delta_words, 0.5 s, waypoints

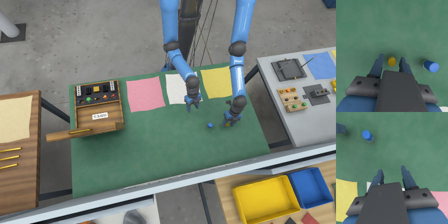R 238 1053 410, 17 93 -34, -89 0 -46, 51. L 490 1119 325, 1 94 -34, -100 0 -3, 46. Base. Camera 1166, 7 94 34, 100 -7 0

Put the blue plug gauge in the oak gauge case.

R right 0 L down 9 near 1 close 40 B500500500
